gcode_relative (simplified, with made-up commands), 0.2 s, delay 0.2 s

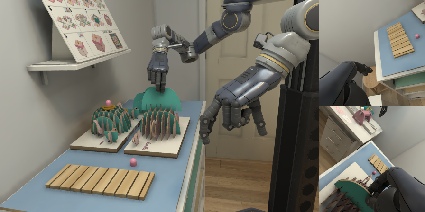R 446 -133 200, 8 -2 -100, 35 94 1, 0, tips 15 41 124, 20 56 125, 4 53 122, -10 41 66, -22 39 60. L 434 360 223, 0 -1 -100, -99 17 0, 96, tips 15 12 123, 24 -105 125, 6 -106 126, -10 -40 66, -21 -39 60. Base. Camera 682 744 436, -23 -92 -32, -96 26 -6

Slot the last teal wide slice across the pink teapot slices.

T1 G91 G1 X0.1 Y-0.3 Z-19.2 A0.0 B0.0 C0.0 S0.5
